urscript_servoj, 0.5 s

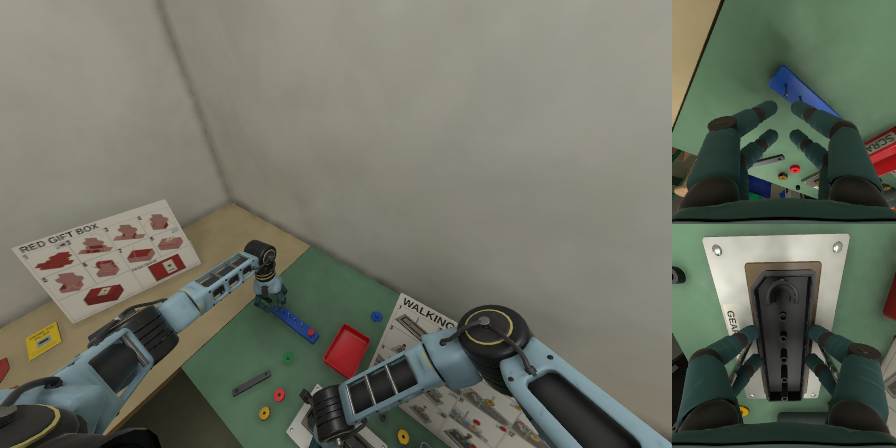R joints 65 -4 -130 95 -123 59 -38, 215 39 35, -1 -1 -100, 91 -42 0, 49, tips 19 -33 130, 19 32 131, -19 32 131, -19 -32 131. L joints 35 35 -44 67 -126 86 -57, 480 302 81, -14 -4 -99, 28 -96 0, 13, tips 19 15 131, 19 -15 131, -19 -15 131, -19 15 131. Torso joints 830. Base. Camera 137 18 779, 74 15 -66, 20 -98 0
servoj([1.1314, -0.0687, -2.2626, 1.6522, -2.1408, 1.0284, -0.6700]) # right
rq_move(144) # right
set_thumb([0.019, -0.033, 0.130]) # right
set_index([0.019, 0.032, 0.131]) # right
set_middle([-0.019, 0.032, 0.131]) # right
set_ring([-0.019, -0.032, 0.131]) # right
servoj([0.6081, 0.6189, -0.7739, 1.1684, -2.2076, 1.4949, -0.9936]) # left
rq_move(225) # left
set_thumb([0.019, 0.015, 0.131]) # left
set_index([0.019, -0.015, 0.131]) # left
set_middle([-0.019, -0.015, 0.131]) # left
set_ring([-0.019, 0.015, 0.131]) # left
set_torso([0.830])
set_base([0.000, 0.000, 0.0000])

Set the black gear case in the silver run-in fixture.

servoj([1.1127, -0.0682, -2.2739, 1.6233, -2.1521, 1.0044, -0.6815]) # right
rq_move(179) # right
set_thumb([0.019, -0.013, 0.125]) # right
set_index([0.019, -0.001, 0.119]) # right
set_middle([-0.019, -0.001, 0.119]) # right
set_ring([-0.019, 0.000, 0.121]) # right
servoj([0.6093, 0.6180, -0.7739, 1.1657, -2.2074, 1.4948, -0.9950]) # left
set_thumb([0.019, 0.014, 0.131]) # left
